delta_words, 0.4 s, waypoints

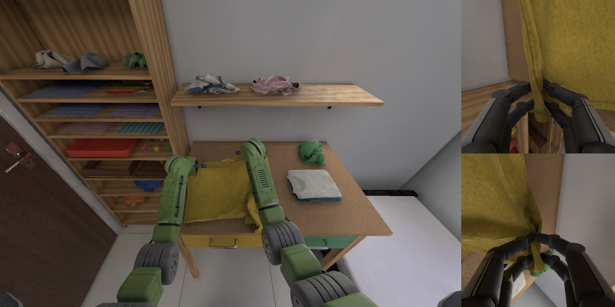R 143 561 652, 25 68 69, 0 -72 70, 0, tips 19 -10 145, 18 5 143, -18 7 144, -18 -8 145. L -199 625 632, 1 70 72, 0 72 -70, 0, tips 19 10 146, 18 -3 142, -18 -8 144, -18 7 144. Base. Head 0 40. Camera 1540, 0 65 76, 100 0 0

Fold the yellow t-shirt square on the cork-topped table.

R up 2 near 2t499522487i500473483m500471481r500530481 L up 2 near 2 cw 1 tipright 1t500477487i500525484m500528482r500472483 B528500500 E500501
